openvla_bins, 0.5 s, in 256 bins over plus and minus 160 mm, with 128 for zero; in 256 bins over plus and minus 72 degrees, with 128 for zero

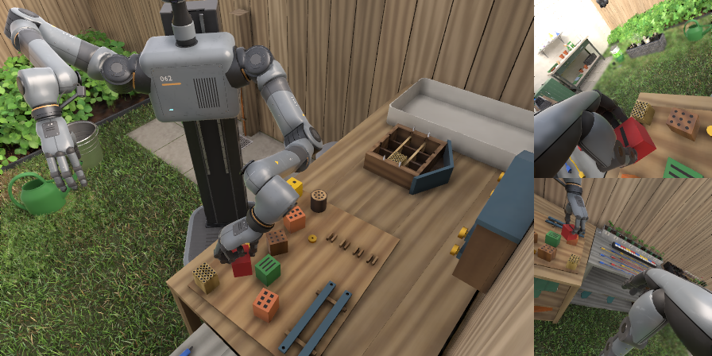R -485 -24 974, 6 73 68, 37 62 -69, 96, tips 17 -13 122, 29 106 123, 6 107 125, -18 107 121. L -69 187 943, 6 73 69, 99 -14 6, 41, tips 16 -17 123, 26 -74 124, 6 -74 125, -13 -42 57. Base. Camera 946, -5 -73 -68

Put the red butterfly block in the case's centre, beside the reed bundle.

128 128 128 128 128 128 255 128 128 128 128 128 128 128 128 128 128 128 128 193 80 166 127 103 105 69 128 128 128 128 128 128 128 128 128 128 128 128 128 128 128
